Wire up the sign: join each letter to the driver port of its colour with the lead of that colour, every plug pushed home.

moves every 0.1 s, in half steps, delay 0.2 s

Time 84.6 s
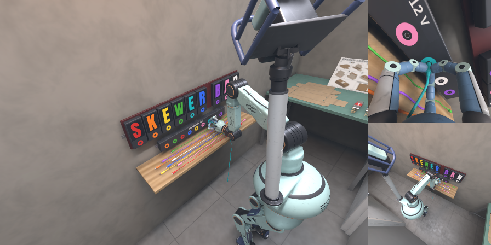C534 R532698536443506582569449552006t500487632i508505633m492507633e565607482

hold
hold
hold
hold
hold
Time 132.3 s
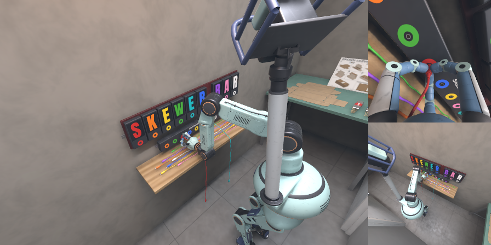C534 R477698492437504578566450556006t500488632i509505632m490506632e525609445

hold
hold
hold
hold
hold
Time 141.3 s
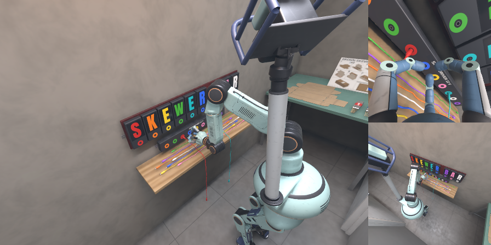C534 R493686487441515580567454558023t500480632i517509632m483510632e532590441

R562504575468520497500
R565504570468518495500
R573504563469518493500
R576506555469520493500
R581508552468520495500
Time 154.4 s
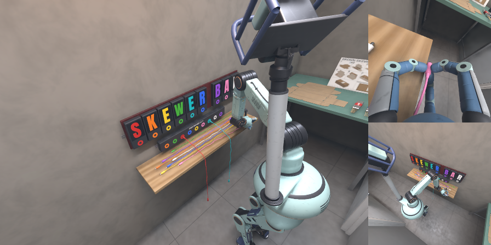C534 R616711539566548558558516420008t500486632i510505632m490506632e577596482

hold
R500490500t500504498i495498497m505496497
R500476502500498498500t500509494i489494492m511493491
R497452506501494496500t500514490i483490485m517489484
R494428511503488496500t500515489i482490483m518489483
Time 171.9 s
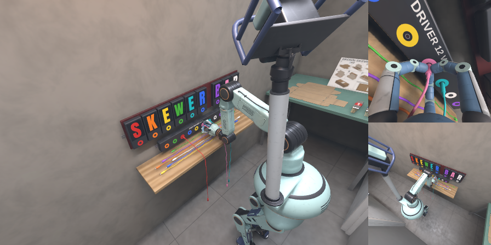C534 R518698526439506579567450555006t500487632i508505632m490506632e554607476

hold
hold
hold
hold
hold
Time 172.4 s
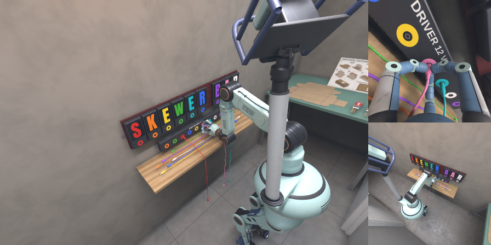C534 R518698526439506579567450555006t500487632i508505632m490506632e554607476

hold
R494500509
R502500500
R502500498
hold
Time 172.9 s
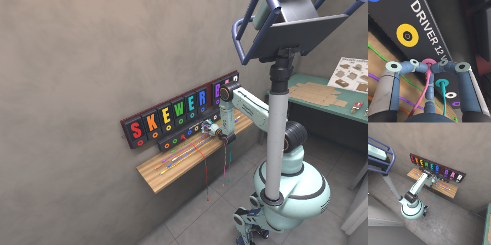C534 R518698525439506579567450555006t500487632i508505632m490505633e554607476

hold
Rt500522481i473484470m528484469
Rt500521483i475485472m527485471
Rt500518485i477486476m524486475
hold
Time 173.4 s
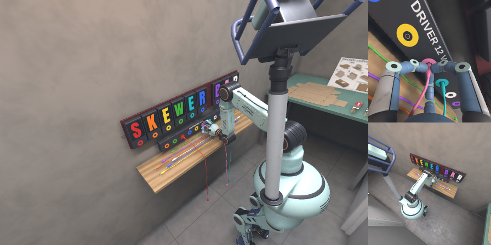C534 R518698525439506579567450555006t500487632i508505632m491505633e554607476

hold
Rt500521483i475485472m526485471
Rt500523480i473484468m528484467
Rt500525477i471483463m530483462
hold
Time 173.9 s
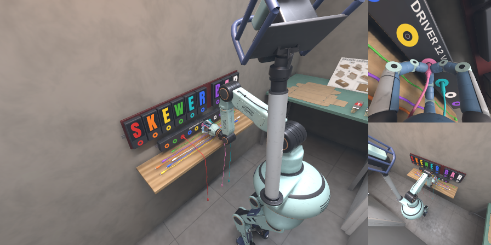C534 R518698525439506579567450555006t500487633i508505632m491505633e554607476

hold
hold
hold
hold
hold
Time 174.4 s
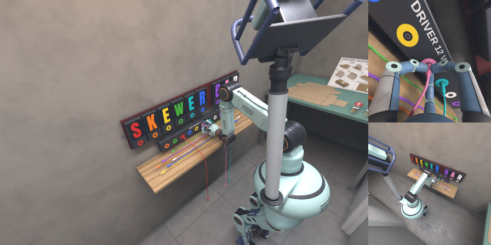C534 R518698525439506579567450555006t500488632i508505632m491505633e554607476

hold
hold
hold
hold
hold
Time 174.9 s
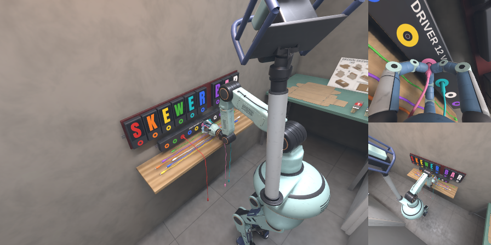C534 R518698525439506579567450555006t500488632i508505632m491506633e554607476

hold
hold
hold
hold
hold
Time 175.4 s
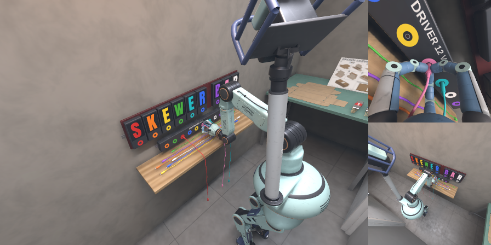C534 R518698525439506579567450555006t500488632i508505632m491506633e554607476

hold
hold
hold
hold
hold
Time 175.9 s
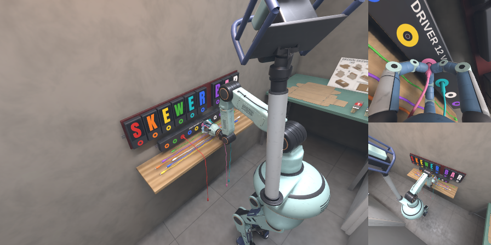C534 R518698525439506579567450555006t500488632i508505632m491506633e554607476

hold
hold
hold
hold
hold
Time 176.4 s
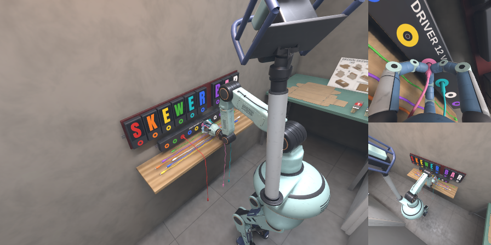C534 R518698525439506579567450555006t500488632i508505632m491506633e554607476

hold
hold
hold
hold
hold
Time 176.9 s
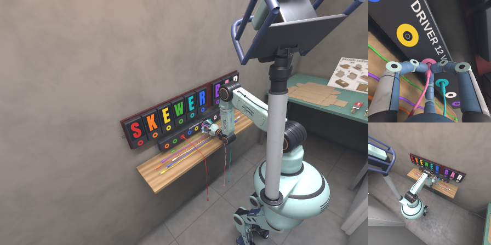C534 R518698525439506579567450555006t500488632i508505632m491506633e554607476

hold
hold
hold
hold
hold
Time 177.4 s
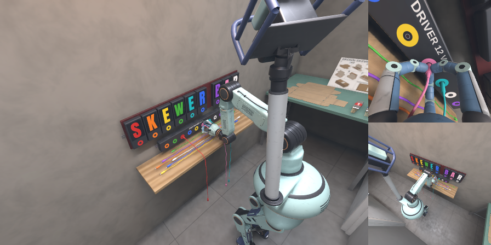C534 R518698525439506579567450555006t500488632i508505632m491506633e554607476

hold
hold
hold
hold
hold
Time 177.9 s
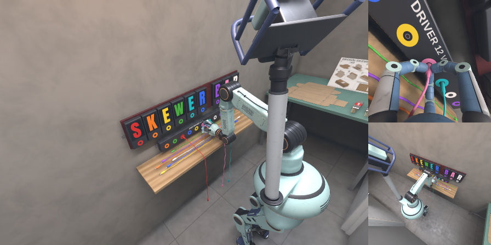C534 R518698525439506579567450555006t500488632i508505632m491506633e554607476

hold
hold
hold
hold
hold
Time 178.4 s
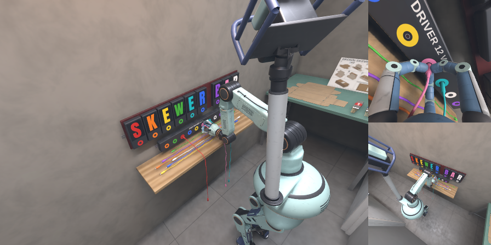C534 R518698525439506579567450555006t500488632i508505632m491506633e554607476

hold
hold
hold
hold
hold
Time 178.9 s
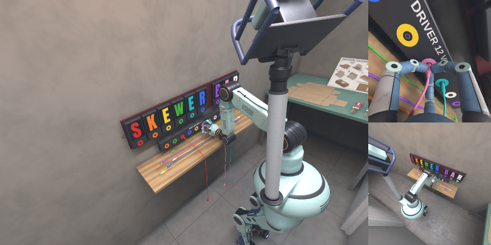C534 R518698525439506579567450555006t500488632i508505632m491506633e554607476

hold
hold
hold
hold
hold
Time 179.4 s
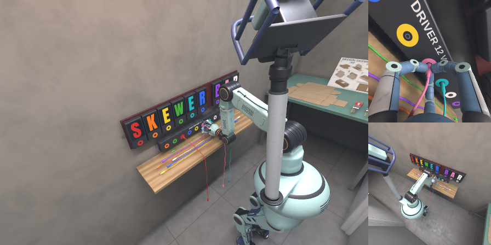C534 R518698525439506579567450555006t500488632i508505632m491506633e554607476

hold
hold
hold
hold
hold
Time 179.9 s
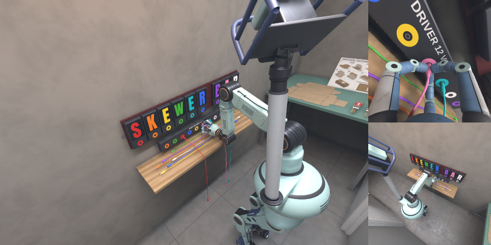C534 R518698525439506579567450555006t500488632i508505632m491506633e554607476

hold
hold
hold
hold
hold
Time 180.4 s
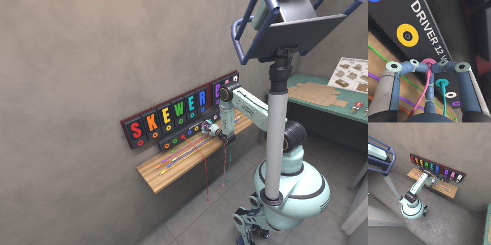C534 R518698525439506579567450555006t500488632i508505632m491506633e554607476

hold
hold
hold
hold
hold
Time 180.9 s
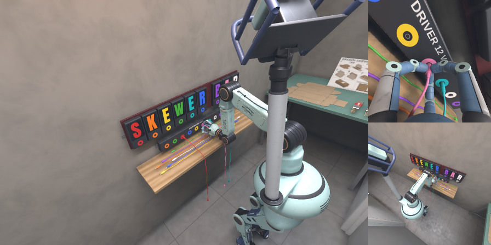C534 R518698525439506579567450555006t500488632i508505632m491506633e554607476

hold
hold
hold
hold
hold
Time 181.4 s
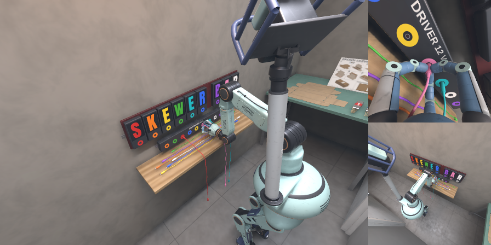C534 R518698525439506579567450555006t500488632i508505632m491506633e554607476

hold
hold
hold
hold
hold
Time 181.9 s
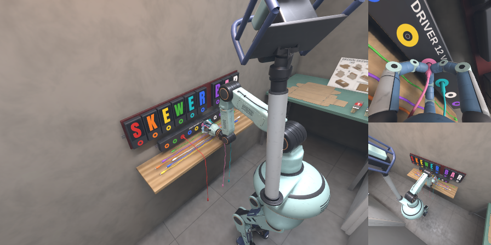C534 R518698525439506579567450555006t500488632i508505632m491506633e554607476

hold
hold
hold
hold
hold
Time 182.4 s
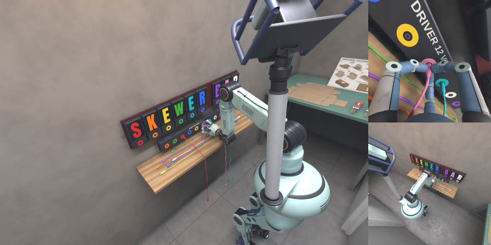C534 R518698525439506579567450555006t500488632i508505632m491506633e554607476

hold
hold
hold
hold
hold
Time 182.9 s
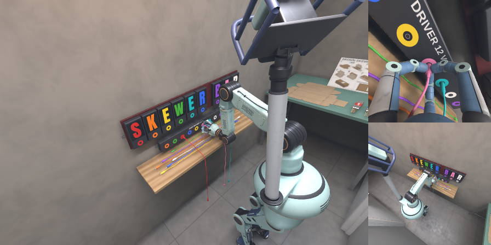C534 R518698525439506579567450555006t500488632i508505632m491506633e554607476

hold
hold
hold
hold
hold
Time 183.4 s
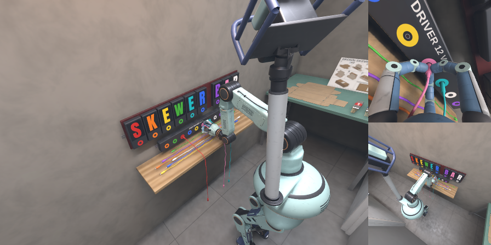C534 R518698525439506579567450555006t500488632i508505632m491506633e554607476

hold
hold
hold
hold
hold
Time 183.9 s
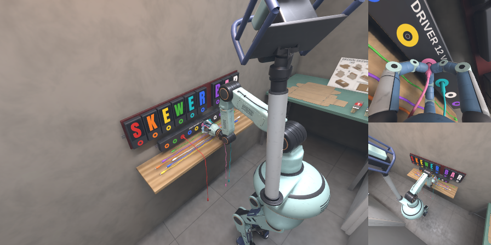C534 R518698525439506579567450555006t500488632i508505632m491506633e554607476

hold
hold
hold
hold
hold
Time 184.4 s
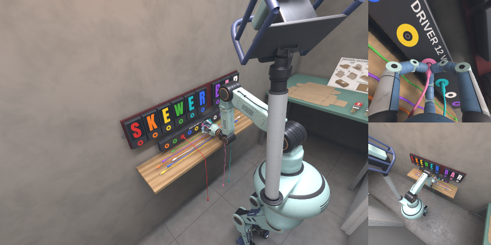C534 R518698525439506579567450555006t500488632i508505632m491506633e554607476

hold
hold
hold
hold
hold
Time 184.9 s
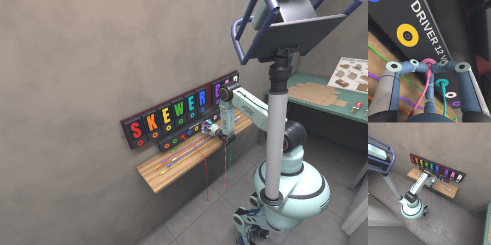C534 R518698525439506579567450555006t500488632i508505632m491506633e554607476

hold
hold
hold
hold
hold
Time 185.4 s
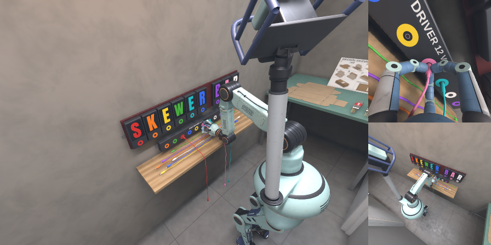C534 R518698525439506579567450555006t500488632i508505632m491506633e554607476

hold
hold
hold
hold
hold
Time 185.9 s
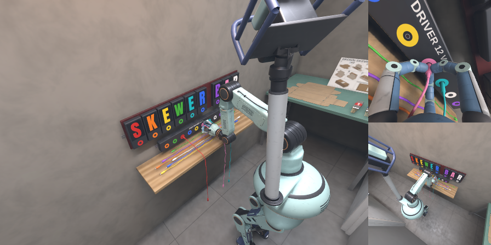C534 R518698525439506579567450555006t500488632i508505632m491506633e554607476

hold
hold
hold
hold
hold
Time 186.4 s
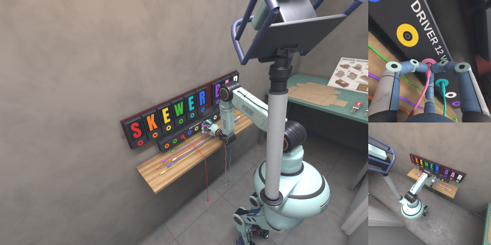C534 R518698525439506579567450555006t500488632i508505632m491506633e554607476

hold
hold
hold
hold
hold
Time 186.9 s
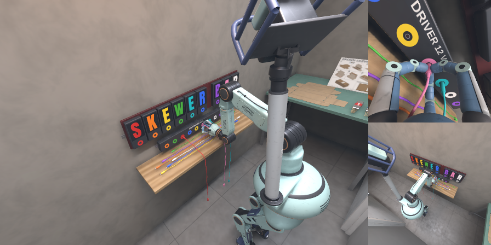C534 R518698525439506579567450555006t500488632i508505632m491506633e554607476

hold
hold
hold
hold
hold
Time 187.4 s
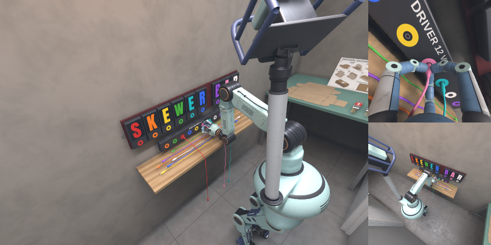C534 R518698525439506579567450555006t500488632i508505632m491506633e554607476

hold
hold
hold
hold
hold
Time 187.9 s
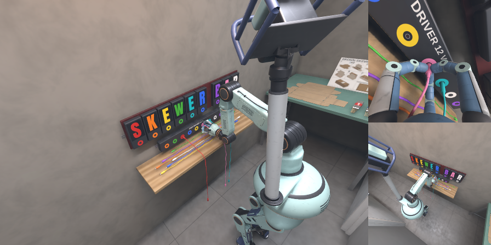C534 R518698525439506579567450555006t500488632i508505632m491506633e554607476

hold
hold
hold
hold
hold
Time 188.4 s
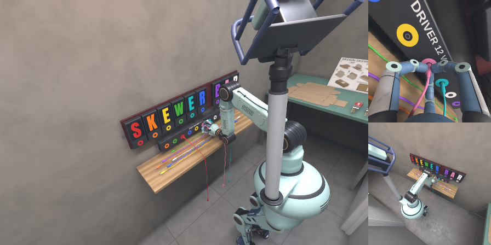C534 R518698525439506579567450555006t500488632i508505632m491506633e554607476

hold
hold
hold
hold
hold
